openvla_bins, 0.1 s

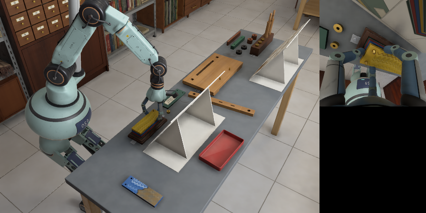R -23 34 1439, -7 83 55, -58 41 -70, 53, tips 0 -30 145, 33 18 146, -32 18 146. Base. Camera 1004, -1 -77 -64

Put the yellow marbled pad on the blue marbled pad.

128 129 128 128 128 128 68 128 128 128 128 128 128 128 128 128 128 128 128
